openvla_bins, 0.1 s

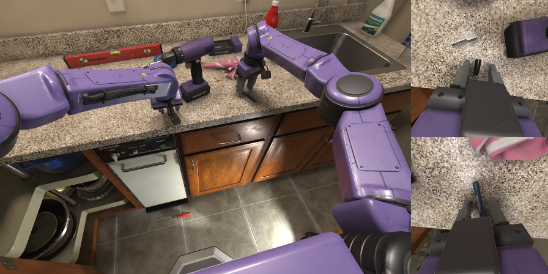R 160 -199 756, -4 54 84, 85 -43 32, 45. L -133 -106 681, -9 17 98, 97 -19 13, 45. Camera 506, 0 -61 -80

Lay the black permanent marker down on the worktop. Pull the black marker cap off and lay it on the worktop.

131 122 115 128 128 128 121 130 129 113 128 128 128 122
